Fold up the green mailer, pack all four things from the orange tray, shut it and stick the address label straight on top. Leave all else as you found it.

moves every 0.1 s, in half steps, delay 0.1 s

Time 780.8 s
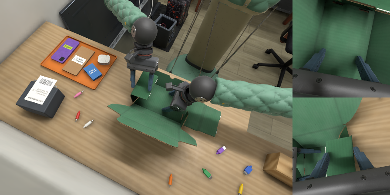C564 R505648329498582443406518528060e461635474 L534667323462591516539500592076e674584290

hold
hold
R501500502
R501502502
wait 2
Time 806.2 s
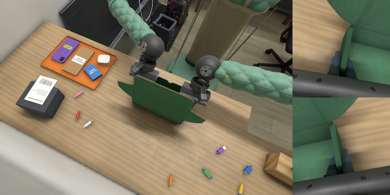C564 R501665331477585452409498540009e464639472 L551665309479584450408501540010e675586291

L503528498
hold
hold
hold
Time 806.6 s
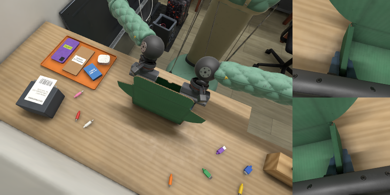C564 R501665331477585452409498540009e464639472 L551665309480585452408501540009e675587291

L502512496494498499526
L503494498496498498528e492494499
L503458500504500499500e504476495
L502418503516504501505e518454491
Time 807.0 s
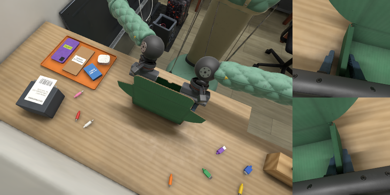C564 R501665331477585452409498540009e464639472 L551665309481586452408502540037e675586291

L506392508526506501500e533446490
L510390507528508501522e541444492
L534416492523518500500
L556438471516530498510
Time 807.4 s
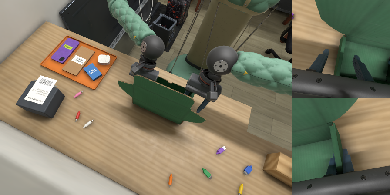C564 R501665331477585453409498540009e464639472 L554643309478593470411493546062e685574289

L556460461515536496500
L535468459518536497500
L511478462522534496500
L496484465524532495504
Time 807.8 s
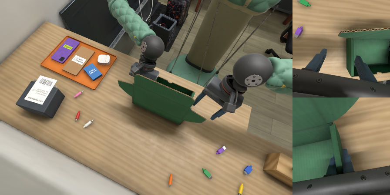C564 R501665331477585452409498540009e464639472 L561637302474596485424490564071e698569290

L488484464525530496500e486496498
L488484464525530496500e482496496
L489484466522530496500
L486486471520532497491
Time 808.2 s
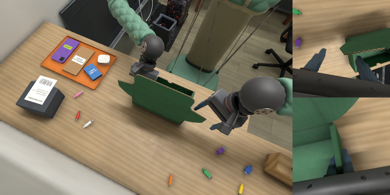C564 R501665331477585453409498540009e464639472 L559635295477597507438479576075e698567290

L470488490512534499500
L459494508501534502465
L463496517497522502500
L481498512498504501460
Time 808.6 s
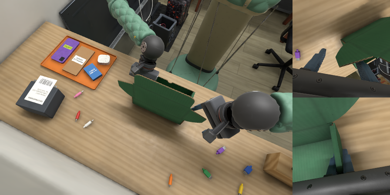C564 R501665331477585452409498540009e464639472 L553633293480596519458474587075e691568289

L497498510499482498460
L506496511499468498460
L505496514496462498500e497494500
L505496514496462498500e497494500
